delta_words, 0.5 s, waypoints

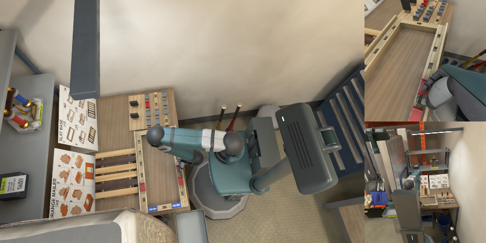R -72 1565 354, -45 71 -55, -5 59 80, 7, tips 15 32 124, 15 64 126, 6 43 75. Base. Camera 1640, -3 91 40, 100 3 0

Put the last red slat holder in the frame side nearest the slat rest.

R left 85 up 17 away 178 tipaway 15 tipleft 4 close 1t500500500i500498500m500501499 B500500500
